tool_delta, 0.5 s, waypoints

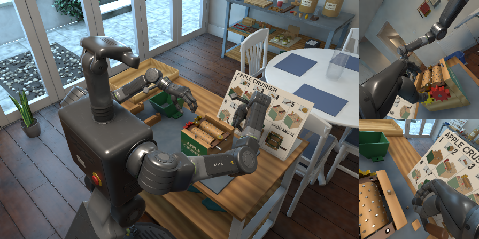R 266 893 1026, -30 95 -8, 14 13 98, 15, tips 14 31 124, 24 61 125, 5 62 126, -10 42 56, -22 41 51. L 33 816 1028, 45 85 -29, -70 53 47, 59, tips 15 -10 124, 24 -84 126, 6 -84 125, -10 -40 66, -21 -39 60. Base. Camera 1035, 0 65 76, 100 0 0

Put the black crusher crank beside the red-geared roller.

R517446446470529492485t503526491i498488496m500485493r499501499l500500500 L500499500500500500499t500500500i500500500m500500500r500500500l500500500 B500500500
